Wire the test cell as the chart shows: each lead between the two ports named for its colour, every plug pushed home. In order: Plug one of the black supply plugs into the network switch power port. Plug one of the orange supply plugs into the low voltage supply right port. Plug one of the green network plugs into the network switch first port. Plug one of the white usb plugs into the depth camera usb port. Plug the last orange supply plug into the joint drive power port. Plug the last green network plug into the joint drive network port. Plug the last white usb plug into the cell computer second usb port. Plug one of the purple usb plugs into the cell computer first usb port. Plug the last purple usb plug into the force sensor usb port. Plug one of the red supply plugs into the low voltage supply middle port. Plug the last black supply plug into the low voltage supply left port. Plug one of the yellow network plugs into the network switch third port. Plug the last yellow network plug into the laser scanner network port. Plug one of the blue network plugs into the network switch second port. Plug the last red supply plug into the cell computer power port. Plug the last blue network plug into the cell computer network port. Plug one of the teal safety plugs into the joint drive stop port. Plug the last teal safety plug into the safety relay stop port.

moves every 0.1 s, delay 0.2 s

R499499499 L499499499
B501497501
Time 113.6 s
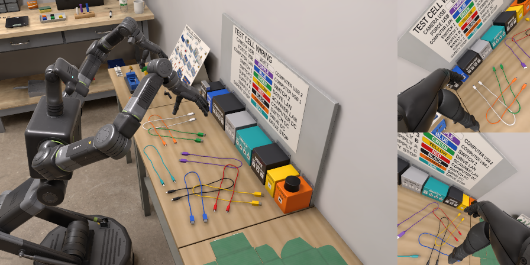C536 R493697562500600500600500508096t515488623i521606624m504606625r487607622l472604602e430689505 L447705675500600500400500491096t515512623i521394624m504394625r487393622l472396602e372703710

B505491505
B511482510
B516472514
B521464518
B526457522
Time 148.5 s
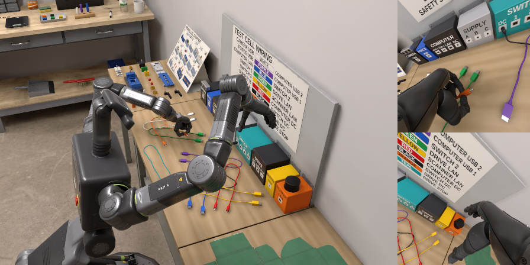C536 R553697538500600500593500536096t515488623i521606624m504606625r487607622l472604602e507690465 L486778632508599487433496426000t518463605i519443607m507455562r490457556l478458551e395721651

L521498494498479500500e540486494
L521498493498479499500e540489492
L521497493498479499500
L521497493498479499500
L521498493498479499500
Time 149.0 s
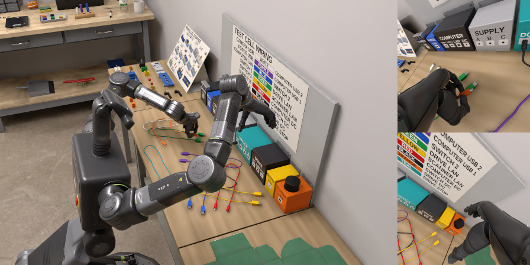C536 R553697538500600500593500536096t515488623i521606624m504606625r487607622l472604602e507689465 L497778629513598487463492407000t518463605i519443607m507455562r490457556l478458551e414715648

L521498493498479499500
L521497493499479499500
L521497494499479498500e535495483
L522497493499479498500
L521498493498479498500
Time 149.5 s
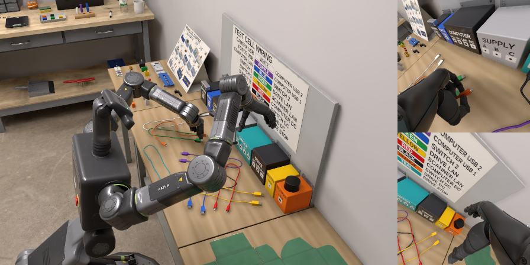C536 R553697538500600500593500536096t515488623i521606624m504606625r487607622l472604602e507689465 L508777626519598489499489401000t518463605i519443607m507455562r490457556l478458551e431713641

L521498493498479498500
L521498494499480498500
L522500496499482498500
L523503499500487498500
L524507504500493499500
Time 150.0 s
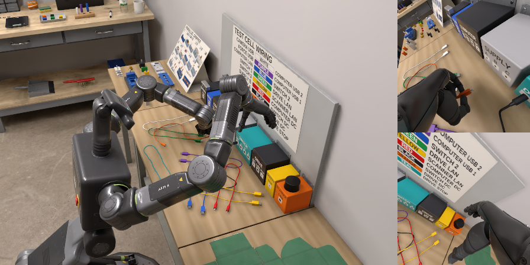C536 R553697537500600500593500536096t515488623i521606624m504606625r487607622l472604602e507689465 L519777624525597494533486407000t518463605i519443607m507455562r490457556l478458551e446714632

L525509507t503482490i504519486
L525510509e518508484
L521508507
L514505505
L507502502
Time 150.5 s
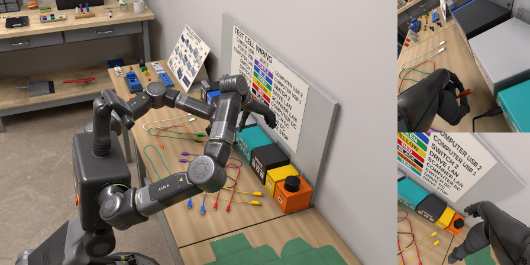C536 R553697537500600500593500536096t515488623i521606624m504606625r487607622l472604602e507689465 L532782627526597496541485410000t517463605i519443607m507455562r490457556l478458551e455718625

hold
hold
hold
L499499500
hold
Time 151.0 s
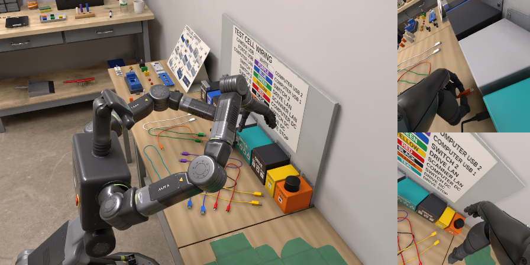C536 R553697537500600500593500536096t515488623i521606624m504606625r487607622l472604602e507689465 L535783627526596496541485410000t517463605i519443607m507455562r490457556l478458551e457719624

hold
hold
hold
hold
hold
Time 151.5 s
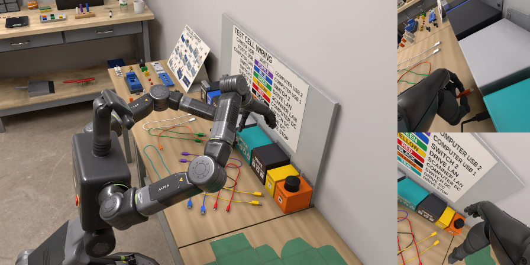C536 R553697537500600500593500536096t515488623i521606624m504606625r487607622l472604602e507689465 L535783628526596496541486410000t517463605i519443607m507455562r490457556l478458551e457719624

hold
L502499501499500503500
L504500502498500506500
L507500502497500506500
L507500502498501505500
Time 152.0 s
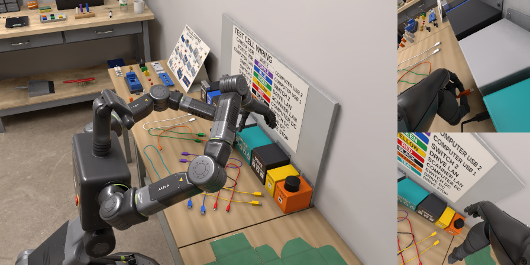C536 R553697537500600500593500536096t515488623i521606624m504606625r487607622l472604602e507689465 L535783628524597496541486410000t517463605i519443607m507455562r490457556l478458551e459719622

L506499502499501503500
L503498501
L502498501
hold
hold
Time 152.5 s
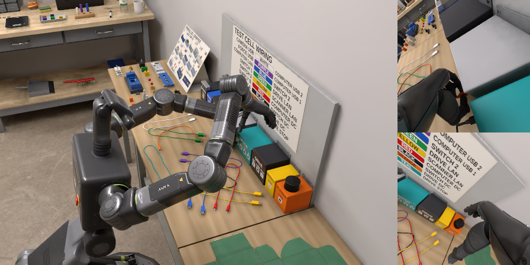C536 R553697537500600500593500536096t515488623i521606624m504606625r487607622l472604602e507689465 L538783629517598493541486410000t517463605i519443607m507455562r490457556l478458551e462721618

Lt505482490
hold
hold
hold
hold
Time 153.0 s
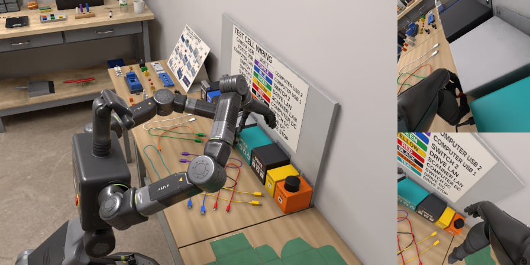C536 R553697537500600500593500536096t515488623i521606624m504606625r487607622l472604602e507689465 L538783629518598493541486410000t517463605i519443607m507455562r490457556l478458551e462721618

L501499500500499500500
L503498501500497500500
L505498501500496500500
L507498501500496499500
L508499502
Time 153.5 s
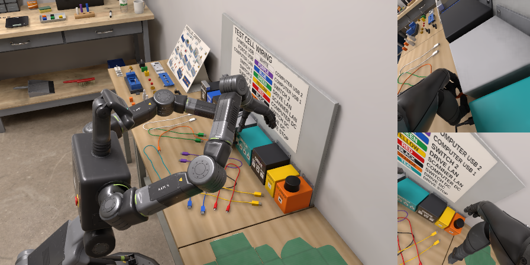C536 R553697537500600500593500536096t515488623i521606624m504606625r487607622l472604602e507689465 L538783629517598493544486411000t517463605i519443607m507455562r490457556l478458551e463722616

L508498502
L507498502
L504499502500500500500
hold
hold
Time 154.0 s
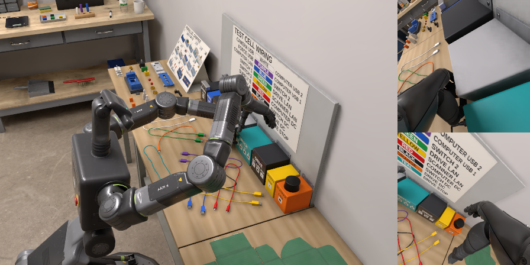C536 R553697537500600500593500536096t515488623i521606624m504606625r487607622l472604602e507689465 L540783630518598493546486412000t515462604i519443607m507455562r490457556l478458551e465723614

Lt507482491i504520485
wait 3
L502499501
L501499500
Lt506486494i503515490
Lt502495498i501506497
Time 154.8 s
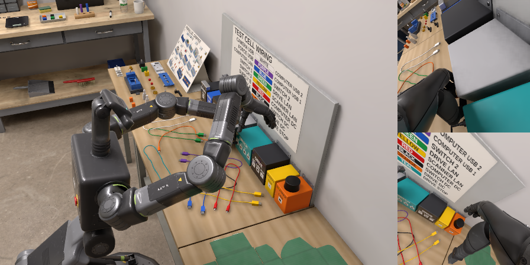C536 R553697537500600500593500536096t515488623i521606624m504606625r487607622l472604602e507689465 L540783630518598494546486413000t515463604i519443607m507455562r490457556l478458551e465723614

Lt499500500i500500501
Lt500501500i500499500
Lt500502501i500499500
Lt501502500i500499499
Lt500504501i500497499
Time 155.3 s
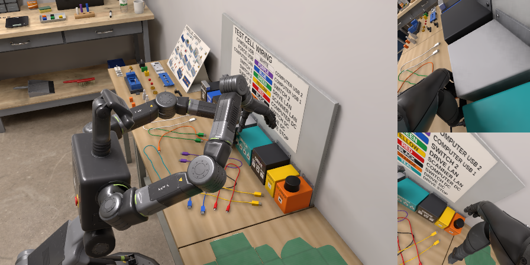C536 R553697537500600500593500536096t515488623i521606624m504606625r487607622l472604602e507689465 L541783630518598493546486412001t515464605i519441608m507455562r490457556l478458551e465723614

hold
Lt500501499
Lt501501500i499498501m500501505r500501502l500501503
L498498500t502501500m500502507r500502506
L496495499t502502501m500502508r500502504l501502506
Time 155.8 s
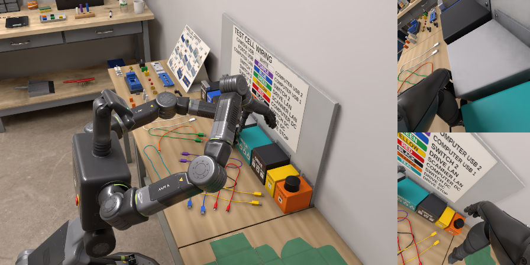C536 R553697537500600500593500536096t515488623i521606624m504606625r487607622l472604602e507689465 L541783630518598493546486412006t515468605i519438607m507455563r490457556l478458551e465723614

L494490498m500500506r500502506
L488484495501500500500m500499505r500501505l500500503
L481480492502499500500l500500502
L469480488505499500500l500500502e480479520
L461481485507500500500r500500501e477479522
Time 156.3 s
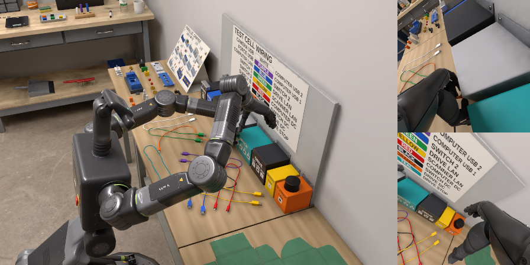C536 R553697537500600500593500536096t515488623i521606624m504606625r487607622l472604602e507689465 L538779629518598494546486412008t517470606i518436608m507457573r490460564l478460558e461719618

L455482482508500500500r500500501e476480521
L455483482508500500500e479482516
L463486485506499501500e484482509
L473490489505499501500e489481503
L485495494e496488499
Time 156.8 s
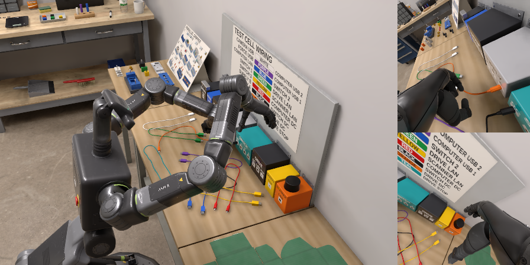C536 R553696537500600500593500536096t515488623i521606624m504606625r487607622l472604602e507689465 L519771622519598507546497411009t517470606i518436608m507456574r490460566l478461559e450708627

hold
hold
hold
hold
hold
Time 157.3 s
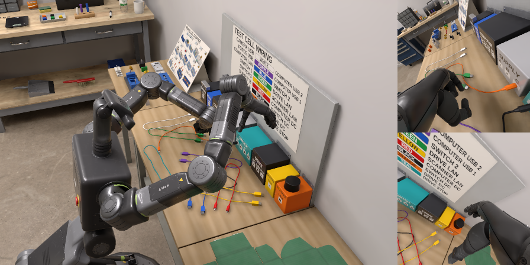C536 R553697537500600500593500536096t515488623i521606624m504606625r487607622l472604602e507690465 L514769620519598510547500412009t517470606i518436608m507456574r490460566l478461559e449705627

B500499500
B499491500
B499476499
B498462499
B498456499
B498458499
